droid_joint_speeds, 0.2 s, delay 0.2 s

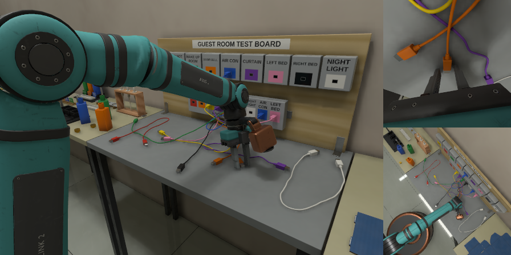R joints -15 9 105 -15 72 117, 695 107 16, -3 -26 -96, 99 -11 0, 32. Camera 208 -393 446, 47 79 -39, 85 -53 -5

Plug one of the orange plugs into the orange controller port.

[-0.17, 0.07, -0.08, -0.46, 0.31, 0.21, 0.71]
